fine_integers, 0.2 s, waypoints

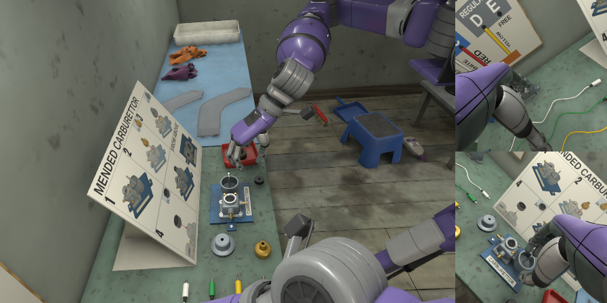R 461 -174 138, 0 -1 -100, 96 27 0, 34, tips 15 22 125, 23 71 126, 6 72 126, -10 40 66. L 537 237 200, 0 0 -100, -100 0 0, 96, tips 15 12 123, 21 -106 124, 4 -106 125, -13 -107 122. Camera 500 348 623, 2 -76 -65, -100 2 -6
46125,-17392,13765,18907,25029,-72,3405,1521,2224,12458,2338,7094,12586,626,7164,12588,-991,4030,6581,53724,23702,20044,-22217,22205,4,9600,1511,1202,12308,2106,-10570,12422,400,-10624,12529,-1250,-10687,12156

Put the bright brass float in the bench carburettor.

45655,-12023,13484,17723,25932,-6,3431,1520,2149,12455,2336,7099,12585,623,7169,12585,-1044,4072,6548,53734,23720,19999,-22225,22211,-4,9600,1511,1202,12308,2106,-10570,12422,400,-10624,12529,-1251,-10687,12156
